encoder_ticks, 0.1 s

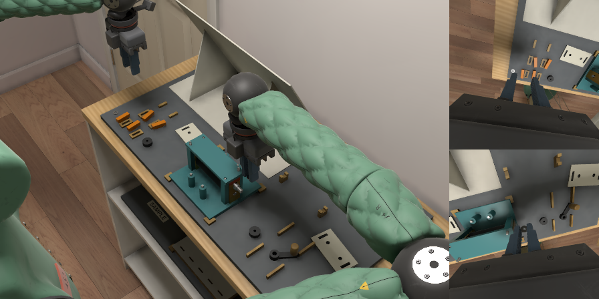R joints 113 30 -101 120 -73 87 -96, 594 -9 128, 0 -10 -99, 5 -99 10, 13. L joints 107 80 -87 128 104 -103 53, 542 419 170, 0 0 -100, 5 -100 0, 30. Torso joints 490. Camera 109 -620 1033, 39 56 -73, 82 -57 -1
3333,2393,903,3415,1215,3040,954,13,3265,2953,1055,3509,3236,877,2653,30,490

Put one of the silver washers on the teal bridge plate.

3351,2349,914,3388,1245,3062,969,0,3266,2952,1055,3509,3236,877,2654,30,490
